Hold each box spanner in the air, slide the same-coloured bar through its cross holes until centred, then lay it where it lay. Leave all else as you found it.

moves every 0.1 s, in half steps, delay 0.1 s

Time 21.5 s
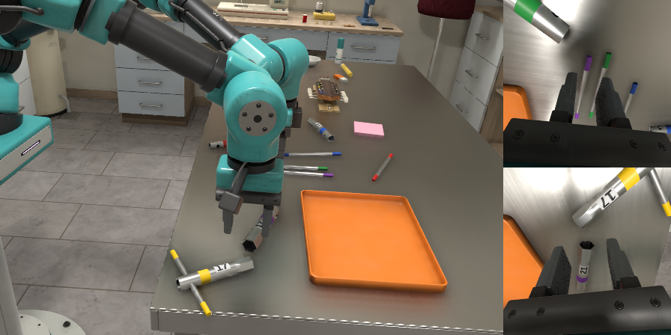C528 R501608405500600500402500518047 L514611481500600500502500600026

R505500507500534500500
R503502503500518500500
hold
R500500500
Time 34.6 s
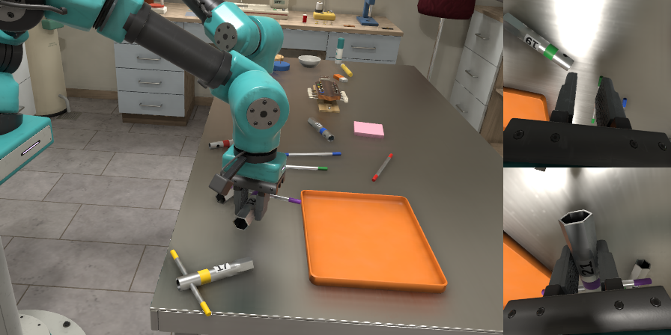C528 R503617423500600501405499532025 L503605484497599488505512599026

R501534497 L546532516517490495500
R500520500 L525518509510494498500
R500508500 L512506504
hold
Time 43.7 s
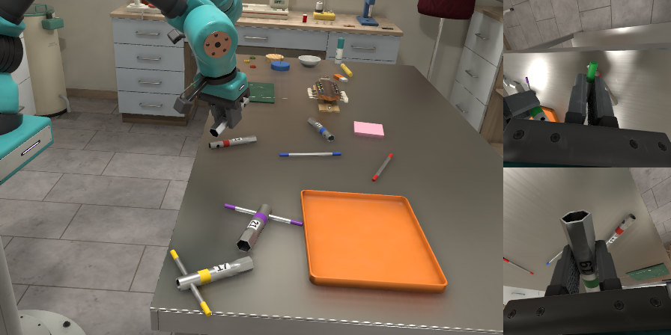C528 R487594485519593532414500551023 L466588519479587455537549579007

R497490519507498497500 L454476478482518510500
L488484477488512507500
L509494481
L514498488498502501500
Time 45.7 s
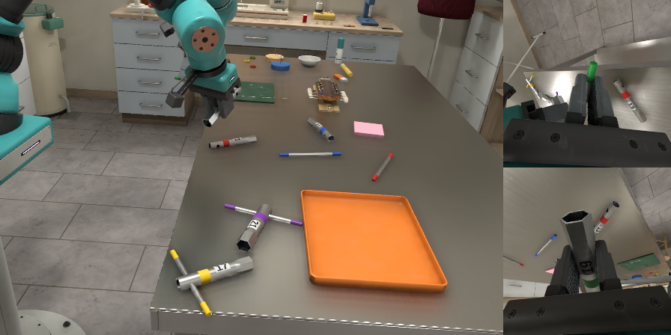C528 R483593489520592535414500551023 L462585514470581450541559570007

R497502503
hold
hold
hold
L506498498
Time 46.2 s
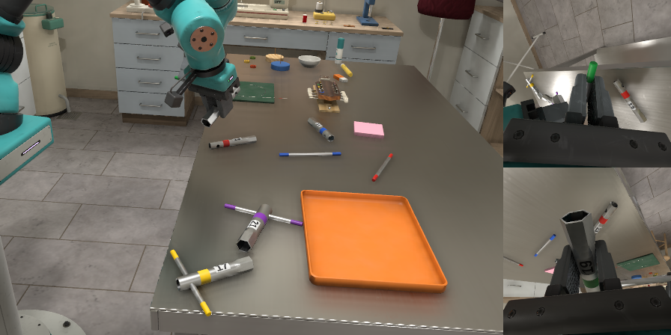C528 R483593489520592535414500551023 L462585514470581450541559570007

L512498493
L519500488
L526500485497500499500
L535500481
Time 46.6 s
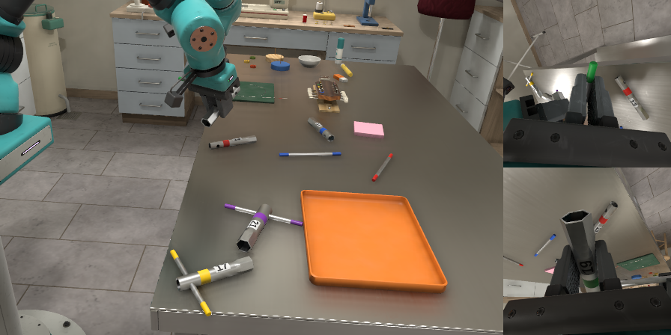C528 R483593489520591535414500551023 L466585511470581449541559570007

L542500476
L547500472
L547500472
L540500477
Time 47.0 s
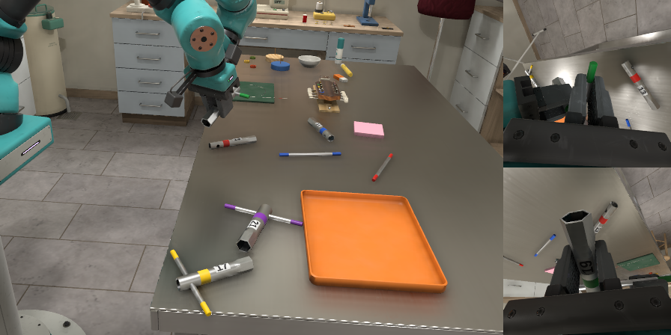C528 R483593489520592535414500551023 L476585506470581449541559569007

L530500483
L516500491
hold
hold
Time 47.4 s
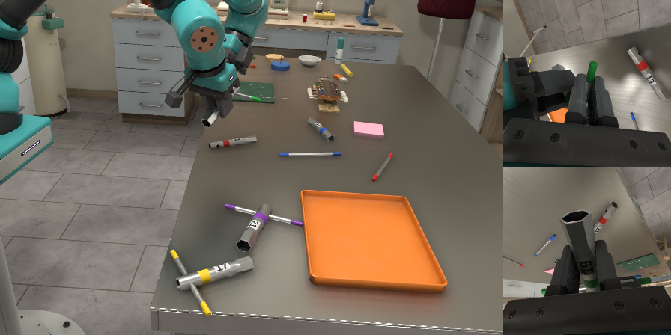C528 R483593489520592535414500551023 L480585503470581449541559569007

L500500500500500500511
hold
hold
hold
L498498501
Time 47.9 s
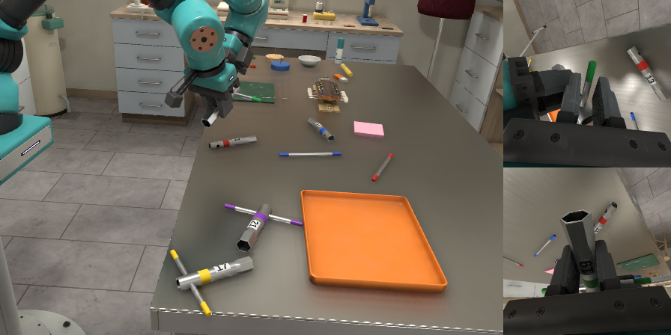C528 R483593489520592535414500551023 L480585503470581449541559569018

L496494506
L492488516500500500509
R499500498 L483478533500498500500
R503504492498502501500 L477472544501494502507
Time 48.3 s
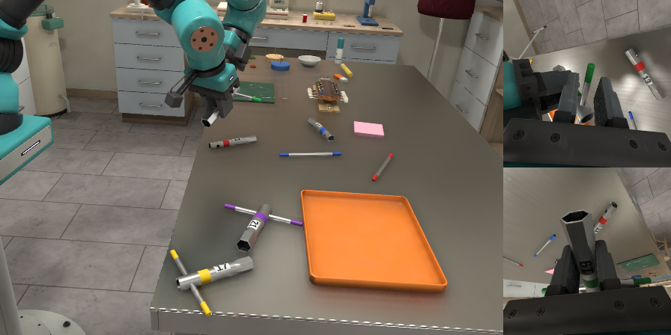C528 R483593489520592535414500551023 L478582507470581449541559570027

R510516472491502504500 L492480549502482510500
R518530449484500509500 L517496547503466518503
R524542429478500514500 L549514540506448524500
R528546417474500515500 L570528533506436530500
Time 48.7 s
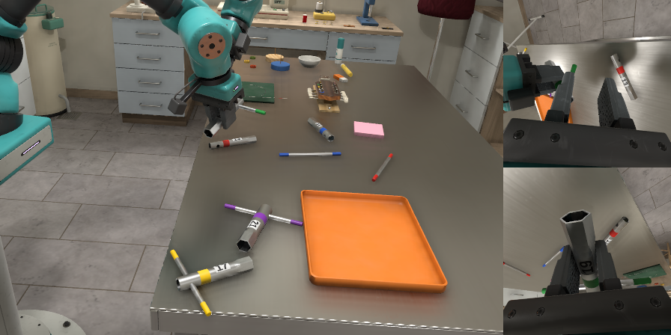C528 R486599479514596524414500551023 L481581517475579444515560578032

R530550411472500516500 L580534531505432533500
R529550414471500514500 L582534531504432531505
R524556429475500513500 L585534532506430530500
R519560447480500510500 L583534532507430532500
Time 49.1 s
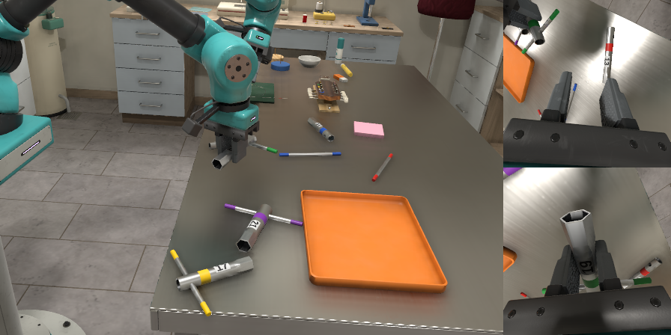C528 R492611461503600505414500551023 L499588524487577437460554574037

R511558469 L583534532505430533500
R505552487496500502500 L583536532504432531500
R502536499 L583534532506432530500
R500522500 L583536532506430530503
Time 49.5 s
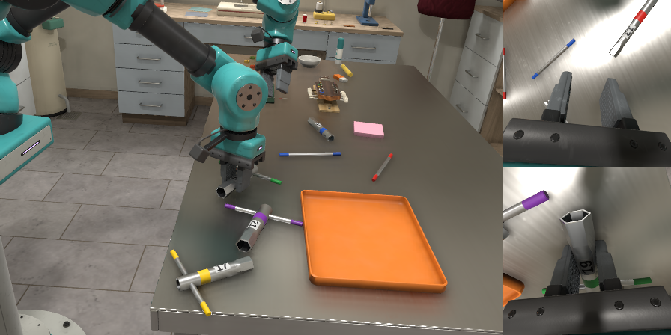C528 R494621457500600500414500551023 L515595531499577437421538547037

R500508500 L581534533506430530500
L582536535507430532500
L579534534506434530500
L578534530505436528500
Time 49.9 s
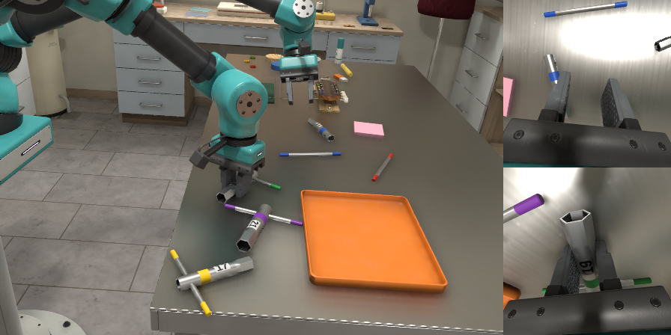C528 R494623457500600500414500551023 L533602538512582444401514501040

L560528525505448522500
L542520517504464516500
L524508510503482507500
hold
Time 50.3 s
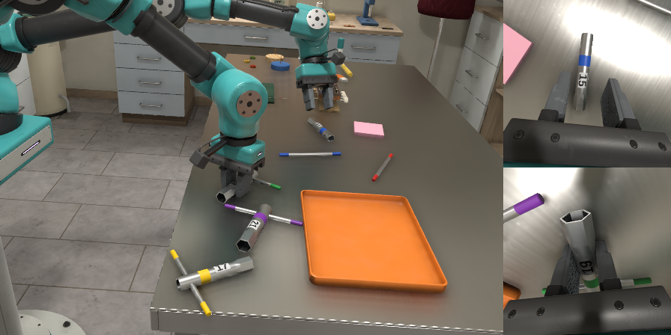C528 R494623457500600500414500551023 L545608543517586451405500467040

hold
hold
R500500500500500500510
hold
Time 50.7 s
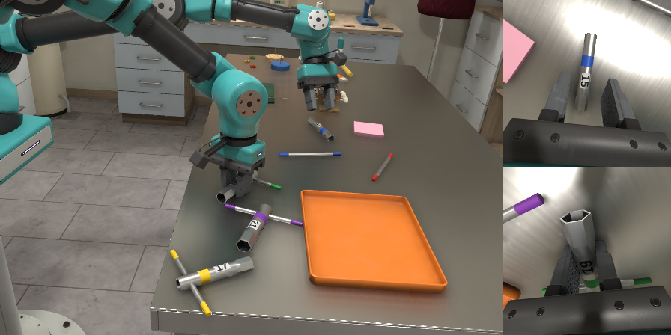C528 R494623457500600500414500551025 L545608543517586451406500467040

hold
hold
hold
R500490500
R500474500
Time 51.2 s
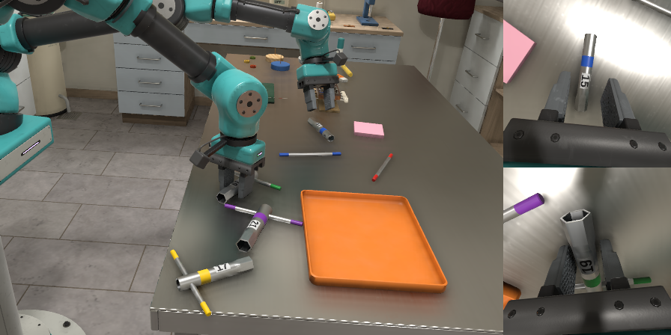C528 R494623457500600500414500551033 L545608543517586451406500467040

R501454502500498500500
R502440506497492499497
R506446515494476496500
R513464527489460494500
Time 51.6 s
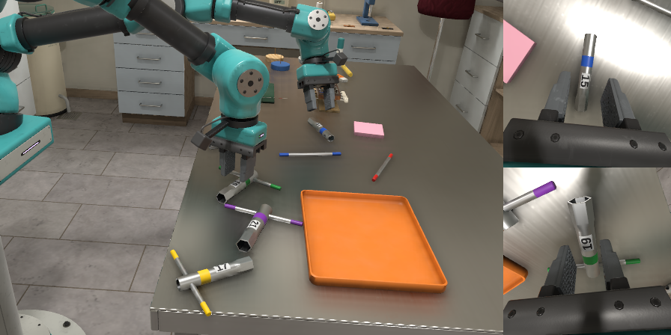C528 R494613458501600499411501546030 L545607543517586451406500467040

R519482535485446491500
R524494542482436488500
R526500546482430488500
R525500548482430488497
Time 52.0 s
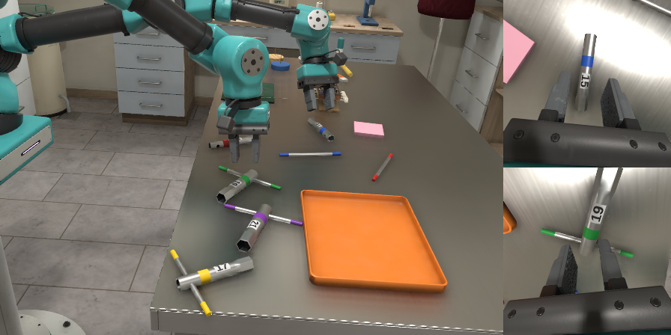C528 R499609466511599490401512503030 L545608543517586451406500467040

R526498547482430488500
R527498549482430488500
R526498547482432488500
R525498548482430488500
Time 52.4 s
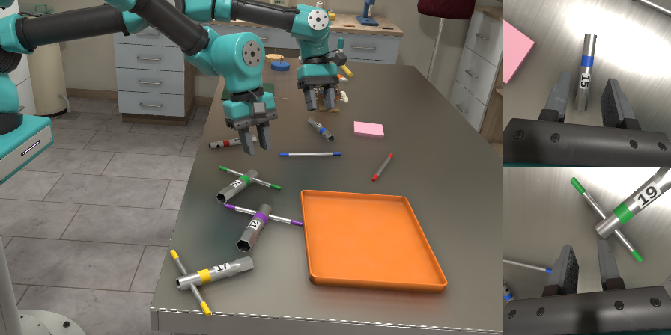C528 R505609478528595487418517445027 L545608543517586452406500467040

R525498548482430488500
R525498550482430488500
R525498550484430487500
R525498550484430487500
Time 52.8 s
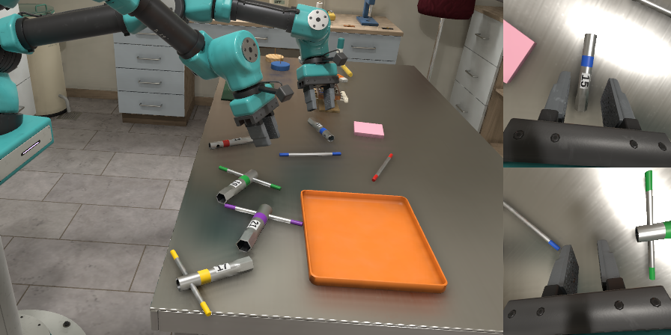C528 R510609488541591492454513412027 L545607543517586452406500467040

R524498551482432488500
R523498549483436490500
R516498539488448492500
R511498526492464492500
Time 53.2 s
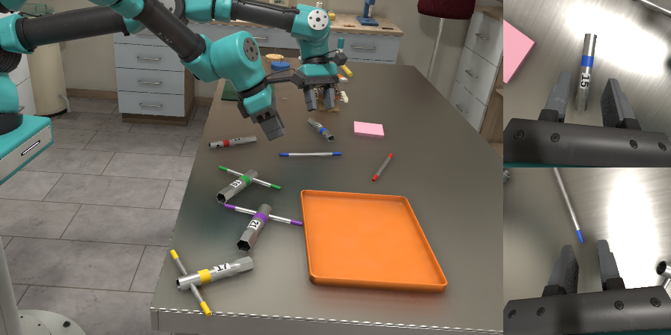C528 R515608499550587504503503400027 L545608543517586452406500467040

R505498511496482495500
hold
R502500499
hold
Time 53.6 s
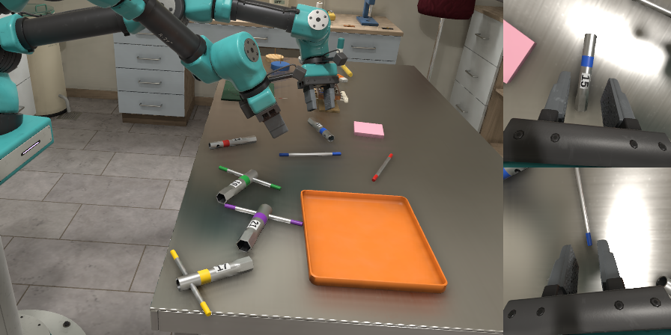C528 R516608501551586508515500401027 L545607543517586451406500467040

L500502500
R507508501 L502510495500498500500
R516520502 L502518490
R528536504501498502500 L503530486500498500500
